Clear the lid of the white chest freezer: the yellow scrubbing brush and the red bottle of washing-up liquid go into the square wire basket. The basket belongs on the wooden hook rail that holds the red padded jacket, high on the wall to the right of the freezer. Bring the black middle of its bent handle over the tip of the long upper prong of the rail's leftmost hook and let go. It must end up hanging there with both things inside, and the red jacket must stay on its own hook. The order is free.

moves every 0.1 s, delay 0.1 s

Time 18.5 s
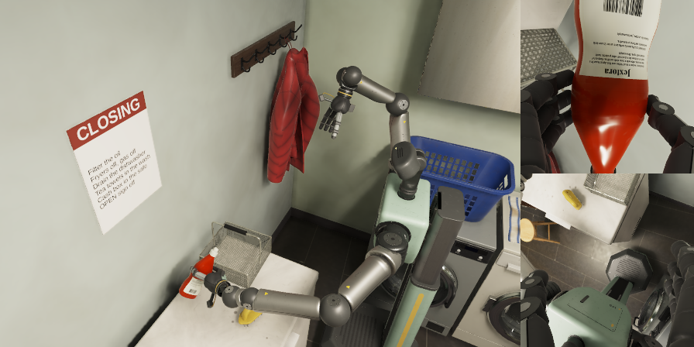C536 R569687581469590470495530595126t500425645i523574647m500574647r477574647e649674620 L440796491442533575429435474072t500548645i523459647m500458646r477463647e558758421

L510498518488509511500
L510498519488509510500
L510498520488510510500
L509498520489510511500
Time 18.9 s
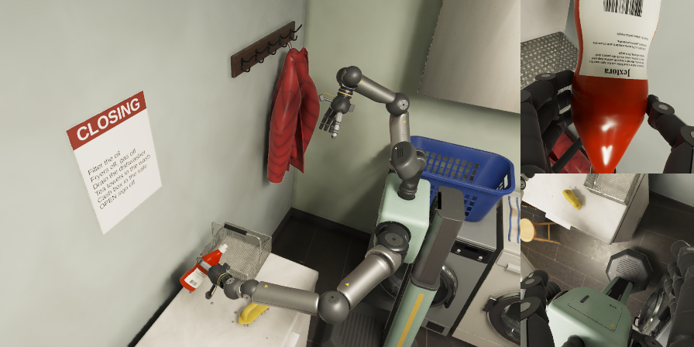C536 R569687581469590470495530595126t500425645i523574647m500574647r477574647e649674620 L444797499447538576438422496072t500547645i523459647m500457646r477463646e557756423

L510498519489509511500
L510498519488509511500e494490507
Re497500500 L510497519488510511500
L510497520488510511500
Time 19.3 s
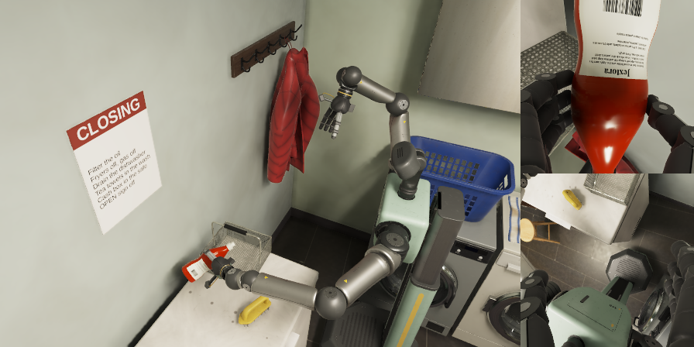C536 R569687581469590470495530595126t500425645i523574647m500574647r477574647e649674620 L447797507452543576452414518072t500547645i523459647m500457646r477462646e555753425

L510499519488509510500
L510497520488510511500
L510498519488510511500
L510497519489509511500
